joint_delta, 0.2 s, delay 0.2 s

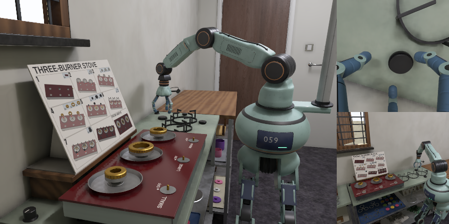R joints 114 65 63 9 55 -114, -291 -598 53, 0 -1 -100, 100 -9 0, 84, tips 0 -50 147, 43 25 147, -43 25 147. Torso joints 285. Base. Camera 1237 -171 408, -94 -25 -23, -25 97 0

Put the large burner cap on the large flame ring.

R497529493502478499501t500500500i500500500m499500500
